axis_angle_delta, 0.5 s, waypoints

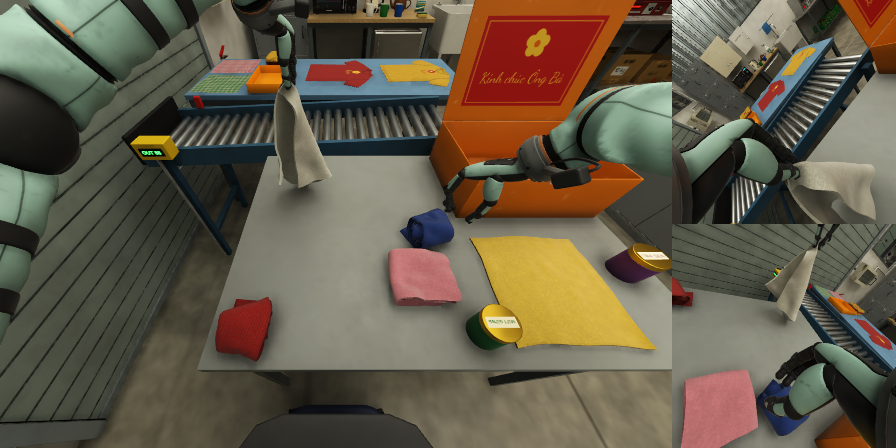R 490 -224 174, -22 14 -96, 78 61 -9, 25, tips 12 21 104, 18 58 105, 3 58 105. L 707 90 315, 5 0 -100, -99 13 -5, 0, tips 12 -29 105, 18 -41 105, 3 -43 106. Base. Head 0 36. Camera 213 -1 473, 64 0 -77, 0 -100 0

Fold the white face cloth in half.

right position: -0.4 -2.1 0.5; rotation: 0.71 0.36 -0.61 4.0; gripper: 2.5; thumb: 0.1 0.0 -0.1; index: 0.0 0.0 0.0; middle: 0.0 0.0 0.0
left position: -5.2 -4.0 3.6; rotation: 0.03 0.09 1.00 3.6; gripper: 0.0; thumb: 0.7 -4.3 -2.7; index: -0.4 2.8 -1.8; middle: 0.3 1.5 -1.0
base: 0.0 0.0 0.0
